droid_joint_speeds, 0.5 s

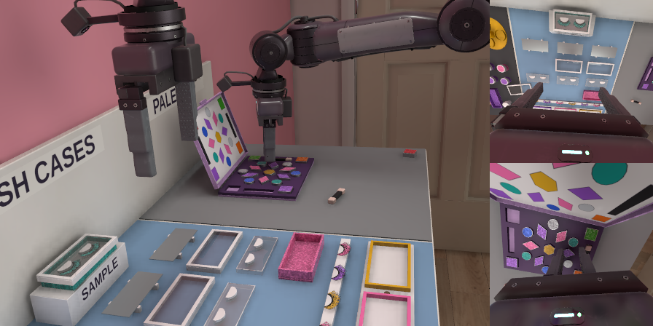R joints 4 3 8 82 -30 -83 4, 476 -259 38, 4 0 -100, 31 -95 1, 29. L joints 93 43 -112 100 -70 -1 146, 470 201 208, 0 0 -100, 0 -100 0, 110. Torso joints 885. Base. Camera 212 715 391, 29 -89 -35, -96 -29 -7

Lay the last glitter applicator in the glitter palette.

[-0.54, -0.01, -0.34, 0.58, -0.47, -0.08, -0.33, 0.84, 0.00, -0.01, 0.00, -0.01, 0.00, 0.00, -0.01, 0.00, 0.000, 0.000, 0.000, 0.000]
